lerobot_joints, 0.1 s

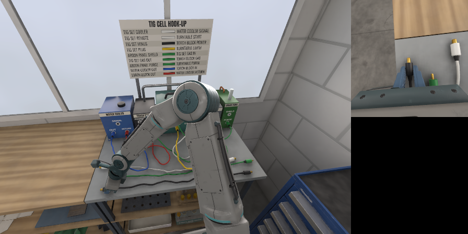R joints 1 38 48 124 -25 10 -27, 387 368 16, 2 50 -87, 100 -7 -1, 17. Torso joints 478. Base. Head -11 37. Camera 9 134 654, 79 -15 -60, -18 -98 0
{"j1.pos": 0.9, "j2.pos": 37.5, "j3.pos": 48.4, "j4.pos": 123.6, "j5.pos": -24.5, "j6.pos": 10.0, "j7.pos": -26.5, "grip.pos": 16, "t1.pos": 477.7, "forward.pos": 0.0, "left.pos": 0.0, "turn_left.pos": 0.0, "pan.pos": -10.6, "tilt.pos": 36.7}

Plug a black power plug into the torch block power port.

{"j1.pos": 4.1, "j2.pos": 36.4, "j3.pos": 51.5, "j4.pos": 123.8, "j5.pos": -23.8, "j6.pos": 12.0, "j7.pos": -27.2, "grip.pos": 0, "t1.pos": 477.8, "forward.pos": 0.0, "left.pos": 0.0, "turn_left.pos": 0.0, "pan.pos": -10.6, "tilt.pos": 36.7}
